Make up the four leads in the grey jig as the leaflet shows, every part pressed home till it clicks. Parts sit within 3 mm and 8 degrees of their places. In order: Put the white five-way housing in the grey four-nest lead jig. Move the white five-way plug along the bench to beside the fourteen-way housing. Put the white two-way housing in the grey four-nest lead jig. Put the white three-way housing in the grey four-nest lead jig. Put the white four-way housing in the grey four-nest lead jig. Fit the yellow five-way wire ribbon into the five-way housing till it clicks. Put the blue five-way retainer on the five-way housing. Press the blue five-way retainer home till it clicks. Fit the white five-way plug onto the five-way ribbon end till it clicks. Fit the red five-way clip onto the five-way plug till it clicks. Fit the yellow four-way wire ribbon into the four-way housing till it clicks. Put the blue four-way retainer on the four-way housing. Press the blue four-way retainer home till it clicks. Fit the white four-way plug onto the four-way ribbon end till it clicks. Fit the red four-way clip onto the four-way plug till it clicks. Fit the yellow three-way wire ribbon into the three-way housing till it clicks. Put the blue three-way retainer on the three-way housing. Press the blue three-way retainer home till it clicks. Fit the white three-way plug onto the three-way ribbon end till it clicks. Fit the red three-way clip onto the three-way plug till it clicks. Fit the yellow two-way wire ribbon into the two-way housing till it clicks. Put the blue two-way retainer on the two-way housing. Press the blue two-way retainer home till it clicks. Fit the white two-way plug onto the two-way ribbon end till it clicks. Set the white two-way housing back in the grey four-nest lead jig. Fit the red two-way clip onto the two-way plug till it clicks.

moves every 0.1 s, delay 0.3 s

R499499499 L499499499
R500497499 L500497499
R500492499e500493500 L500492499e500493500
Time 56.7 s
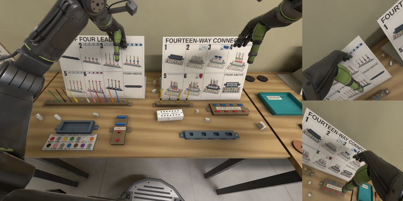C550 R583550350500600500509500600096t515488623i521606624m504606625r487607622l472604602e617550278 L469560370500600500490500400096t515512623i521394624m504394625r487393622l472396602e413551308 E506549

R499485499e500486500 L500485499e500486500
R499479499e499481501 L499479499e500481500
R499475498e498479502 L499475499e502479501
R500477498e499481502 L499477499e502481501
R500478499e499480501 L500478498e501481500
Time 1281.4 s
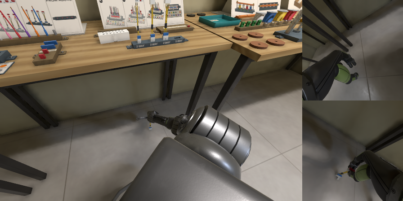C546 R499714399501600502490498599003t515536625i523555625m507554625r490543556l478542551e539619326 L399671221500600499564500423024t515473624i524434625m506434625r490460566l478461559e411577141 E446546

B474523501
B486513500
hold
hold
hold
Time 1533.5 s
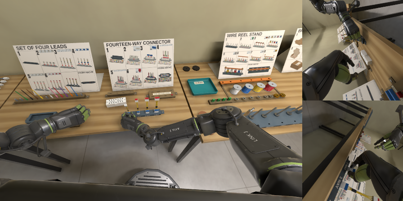C553 R469647337485531594401500484001t516536624i516558625m507545562r490543556l478542551e568595298 L419624329497548588400503495012t515472624i516434626m506457574r490459566l479461560e367547241 E503553

R501496501484501501500
R501496501486501501500t502519493i504481492
R501497501491501501500t502518494i504482493
Rt501517494i503483493
Rt502516494
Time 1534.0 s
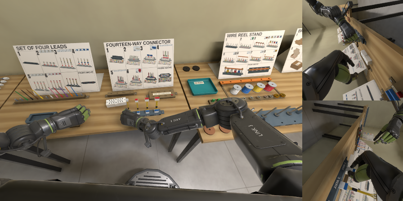C553 R468647337485553583401494487000t516536624i516558625m507545562r490543556l478542551e569588303 L420624329497548588400503495012t515472624i516434626m506457574r490459566l479461560e367547241 E503553

Rt503514495i500485494
Ri502486494
Rt503513495i502487495
hold
Rt502514495
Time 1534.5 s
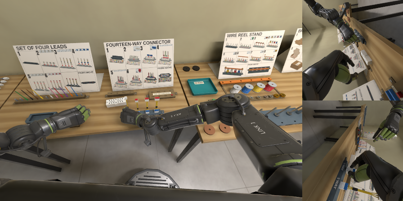C553 R469646338486560579401492488001t516536624i517558625m507545562r490543556l478542551e569585304 L420624329497548588400503495012t515472624i516434626m506457574r490459566l479461560e367547241 E503553

Rt502516494i502484494
Rt502518493i503482493
R501499498503499500500
R501500498506498499500
R501500498507498499500t502517494
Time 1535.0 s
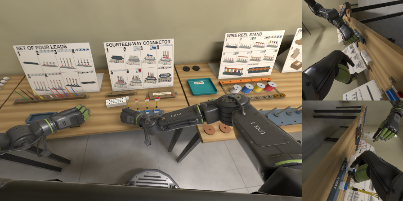C553 R469646338486560579401492488001t516536624i516558625m507545562r490543556l478542551e569585304 L420624329497548588400503495012t515472624i516434626m506457574r490459566l479461560e367547241 E503553

R501500499508498499500
R502500499508498498500
R501500498507498498500t503516494i501484493
R501499498504499500500
R501499499502500500500i501485494
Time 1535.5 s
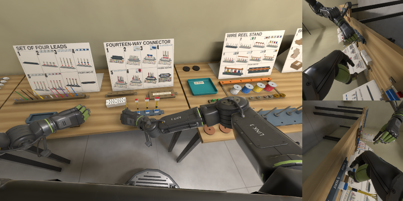C553 R469646338484551585401495484000t516536624i518558625m507545562r490543556l478542551e569588302 L420624329497548588400503495012t515472624i516434626m506457574r490459566l479461560e367547241 E503553

hold
Rt502517494i503484494
hold
hold
R500499499501499498500
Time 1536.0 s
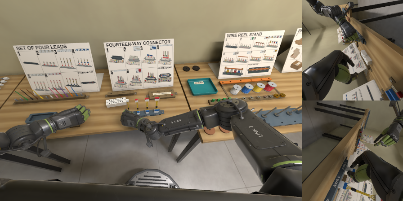C553 R469646337483546587402498483001t517536624i516558625m507545562r490543556l478542551e569589302 L420624329497548588400503495012t515472624i516434626m506457574r490459566l479461560e367547241 E503553

R500500499502498496500t501516495i502484494e493491506
R501500500502499496500
R501500500t500515495i502485494
R500501499t500514495i502486495
Rt500513495i502487495
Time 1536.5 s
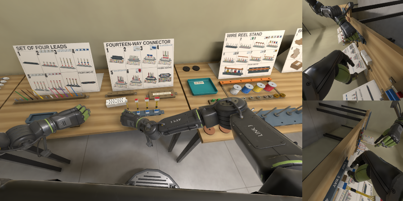C553 R468647338484545588402502481000t517536624i516558625m507545562r490543556l478542551e568587303 L420624329497548588400503495012t515472624i516434626m506457574r490459566l479461560e367548241 E503553

R501500499t501512496
Rt501511496i502488496
R501500500
R501501500t501512496
hold
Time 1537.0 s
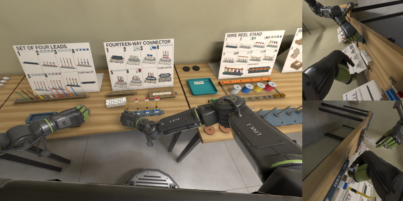C553 R468647338484545588402503481001t516536624i516558625m507545562r490543556l478542551e567587303 L420624329497548588400503495012t515472624i516434626m506457574r490459566l479461560e367547241 E503553

hold
hold
R501500499
R501501498
R501501498
R501501499
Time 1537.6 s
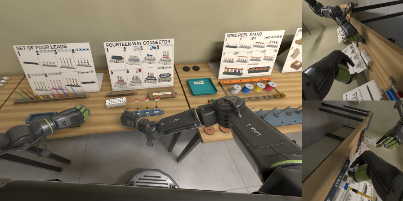C553 R468648338484545588402503481001t516536624i516558625m507545562r490543556l478542551e567588303 L420624329497548588400503495012t515472624i516434626m506457574r490459566l479461560e367547241 E503553

hold
R501500499
hold
hold
hold
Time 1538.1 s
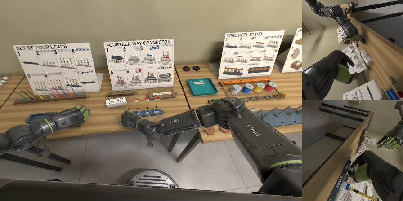C553 R469649338484545588402503481001t516536624i516558625m507545562r490543556l478542551e567588302 L420624329497548588400503495012t515472624i516434626m506457574r490459566l479461560e367547241 E503553

hold
R501499500
R501500500
hold
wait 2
Rt500506498i501493498
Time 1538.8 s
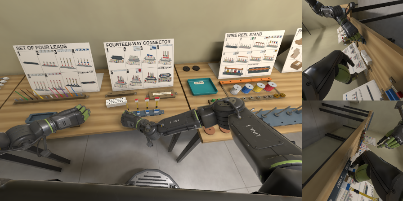C553 R469649338484545588402503481001t516536624i516558625m507545562r490543556l478542551e567589302 L420624329497548588400503495012t515472624i516434626m506457574r490459566l479461560e367547241 E503553

Rt500501500i500499500
Rt500498500i500502500
Rt500496500i499504500
Rt500494500i499506500m500500502r500499502l500499501
Rm500497504r501496503l500500503
Rm499499505r500499505l500499503
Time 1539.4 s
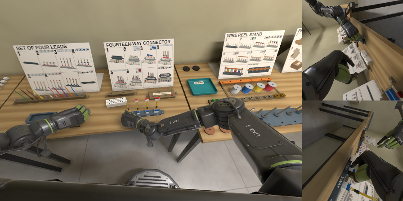C553 R469649338484545588402503481003t516534624i516560626m507545562r490543556l478542551e567589302 L420624329497548588400503495012t515472624i516434626m506457574r490459566l479461560e367547241 E503553

Rm500498505r500499503l501498506
Rm500500507r500501505
Rt499500500m500500505l500500503
R501498499m499501504r500501503l500500502
Rr500500502
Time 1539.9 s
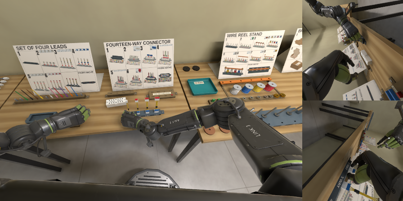C553 R469649338484545588402503481011t516529624i515566626m506543568r490541560l478540555e567589302 L420624329497548588400503495012t515472624i516434626m506457574r490459566l479461560e367547241 E503553

hold
Rr500499501
R501498497m500500501r500499501
R502496492
R503494488
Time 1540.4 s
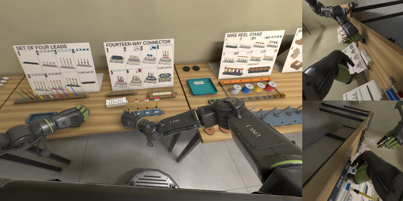C553 R469649338484545588402503481011t515529624i515566626m506543573r490541565l478539559e567589302 L420624329497548588400503495012t515472624i516434626m506457574r490459566l479461560e367547241 E503553

R503493486
R505491484
R509489480e513503496
R511488480e516505494
R511488483
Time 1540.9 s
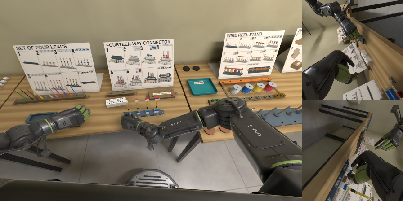C553 R470647333484545588402503481011t515529624i515566626m506543574r490540566l478539559e569588302 L420624329497548588400503495012t515472624i516434626m506457574r490459566l479461560e367547241 E503553

R507491488
hold
R501499498
hold
hold
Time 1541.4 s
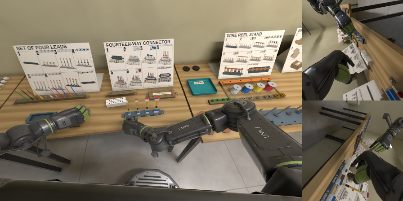C553 R474642325484545588402503481011t515529624i515566626m506543574r490540566l478539559e575589300 L419624329497548588400503495012t515472624i516434626m506457574r490459566l479461560e367547241 E503553

R509490492
R518480486499500500500
R521474486497503500500
R519471491495508500500
R514469499492512499500e500480509
R511469506490514499500e495476512
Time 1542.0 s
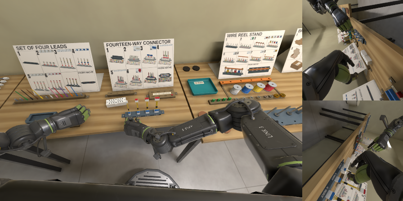C553 R479637321485546587402502482011t515529624i515566626m506543574r490540566l478539559e581586300 L420624329497548588400503495012t515472624i516434626m506457574r490459566l479461560e367547241 E503553

R509470510489515500500
R511471513488516501500
R513472516489516502500
R514474518489516502500
R516478520489516502500
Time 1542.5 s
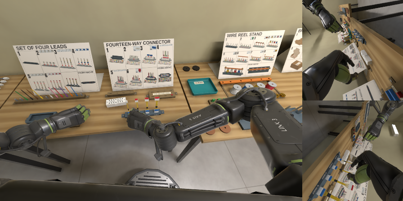C553 R486623322503559581400502502011t515529624i515566626m506543574r490540566l478539559e581577304 L419624329497548588400503495012t515472624i516434626m506457574r490459566l479461560e367547241 E503553

R517481522490516503500
R518484524490516504500
R519488525490516505500e509489499
R521492526491516505500
R522496527492515505500
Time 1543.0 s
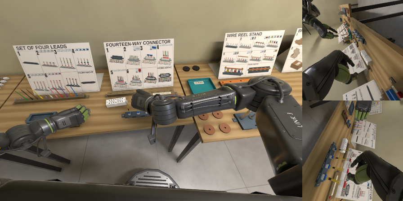C553 R495610333523576560406501534011t515529624i515566626m506543574r490540566l478539559e584567305 L419623329497548588400503495012t515472624i516434626m506457574r490459566l479461560e367547241 E503553

R522500527492515506500
R522504526492516507500
R523508525492516507500
R523510524493516507500
R523512524494516508500
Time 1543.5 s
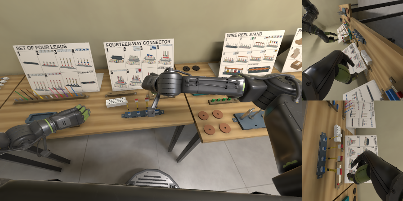C553 R505608346529587540418500557011t515529624i515566626m506543574r490540566l478539559e588565304 L419624329497548588400503495012t515472624i516434626m506457574r490459566l479461560e367547241 E503553

R522514523494516508500
R522515523495516508500e503506497
R521517522495516508500
R522518521496516509500
R521519521497516509500
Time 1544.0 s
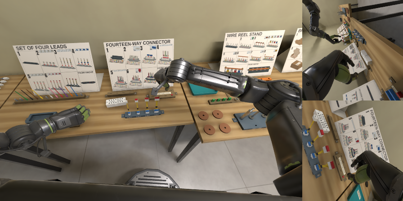C553 R517615359525595519439500580011t515529624i515566626m506543574r490540566l478539559e592570301 L419624329497548588400503495012t515472624i516434626m506457574r490459566l479461560e367547241 E503553

R522521520497516509500
R520522519498516509500
R518523517499516509500
R514523513499514508500
R509520507500509505500
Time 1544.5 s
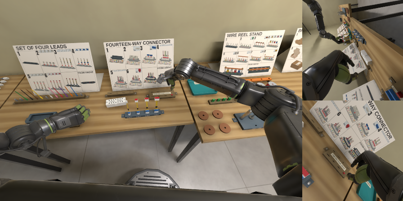C553 R528626371512599504466500594011t515529624i515566626m506543574r490540566l478539559e592575299 L419623329497548588400503495012t515472624i516434626m506457574r490459566l479461560e367547241 E503553

R503516502500505503500
R501509499
hold
hold
hold
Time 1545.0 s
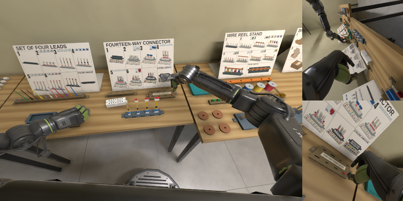C553 R533638377500600500487500599011t515529624i515566626m506543574r490540566l478539559e590582297 L419623329497548588400503495012t515472624i516434626m506457574r490459566l479461560e367547241 E503553

Rt500498500i500501500
Rt500490502i499511502
Rt500476502i499524501
Rt501468500i500534498
Rt501470497i501528496
hold
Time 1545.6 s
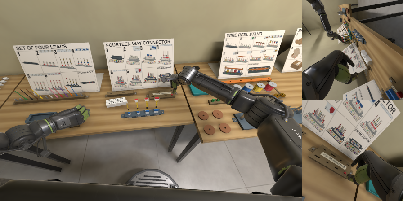C553 R533639377500600500487500599028t515518626i514578628m506543574r490540566l478539559e591583297 L419623329497548588400503495012t515472624i516434626m506457574r490459566l479461560e367547241 E503553

hold
hold
hold
hold
hold
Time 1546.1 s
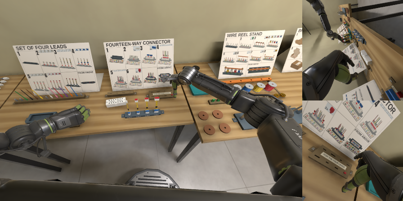C553 R533639377500600500487499599071t515488623i515606624m506543574r490540566l478539559e591583297 L419623329497548588400503495012t515472624i516434626m506457574r490459566l479461560e367547241 E503553

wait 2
L502498501500499499500
L503496502500498498500
L504495504500498497500
L505494506500498495500
L506492507501497494500
L506491509501496493500
L507490510500495492500
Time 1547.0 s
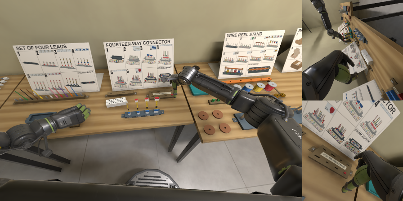C553 R533639377500600500487499599071t515488623i515606624m506543574r490540566l478539559e591582297 L420623330496548588400506493012t515472624i516434626m506457574r490459566l479461560e367548241 E503553

L507489511500494491500
L507488512500493490500
L507488514500492489500
L507487515500492488500
L506487515500491487500
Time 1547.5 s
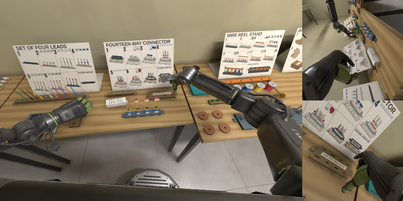C553 R533639377500600500487500599071t515488623i515606624m506543574r490540566l478539559e591583297 L423618336496548587403520485012t515472624i516434626m506457574r490459566l479461560e367551243 E503553

L506487515499490486500
L505487515498490485500
L504488515498489484500
Re499501500 L502490515497488484500e502515507
L501493514496488484500
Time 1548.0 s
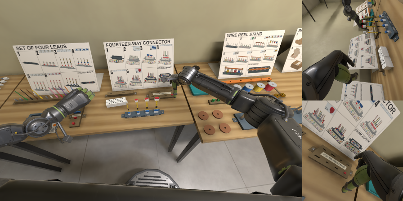C553 R533639377500600500487500599071t515488623i515606624m506543574r490540566l478539559e590582297 L426611345494551586417544467012t515472624i516434626m506457574r490459566l479461560e367556248 E503553

L500496513493486482500
R500499499 L500498513492487483500
L500502511492488484500e504519506
Re500497502 L500507508490488485500e505521504
L501512505488489485500e505521504
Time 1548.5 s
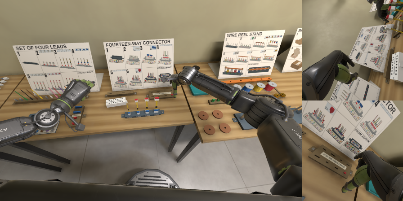C553 R533639377500600500487500599071t515488623i515606624m506543574r490540566l478539559e590583297 L426609352493560580441562448012t515472624i516434626m506457574r490459566l479461560e368562251 E503553

L503514503487490485500e506521504
L504518501485491486500e507522503
L506520498484493486500e507523501
L508522495484495485500e508523500
L510522493484496485500e509523499
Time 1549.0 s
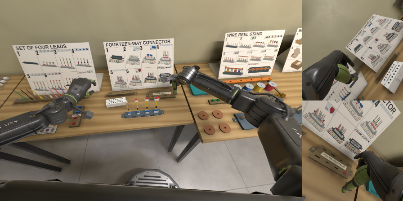C553 R533639377500600500487500599071t515488623i515606624m506543574r490540566l478539559e591582297 L427615356499578562476560424012t515472624i516434626m506457574r490459566l479461560e371574253 E503553

L513520492484497484500e510523499
L515518490484498483500e510524496
L516515489485499482500e510523494
R501499499 L517512487487500481500e511522493
L517508487488500481500e511521492
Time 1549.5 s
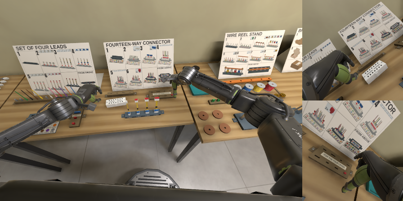C553 R533639377500600501487499599071t515488623i515606624m506543574r490540566l478539559e591582297 L432627353517591539495540408012t515472624i516434626m506457574r490459566l479461560e375585253 E503553

L517504488489501480500e512521491
L515500489491501480500e512519490
L514497489493501480500e512518489
L512494490494501479500e512517489
L509492491495500479500e512516489
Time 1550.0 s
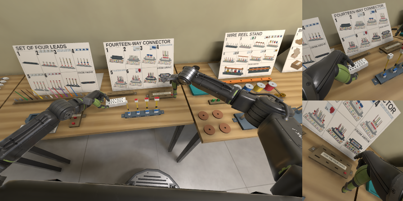C553 R533639377500600500487500599071t515488623i515606624m506543574r490540566l478539559e591582297 L442634347549586516505516401012t515472624i516434626m506457574r490459566l479461560e381596248 E503553

L506489492497499480500e511514488
L503488493498499481500e511513488
L500487495499498481500e512512489
L497486496500498482500
L495486496501497483500
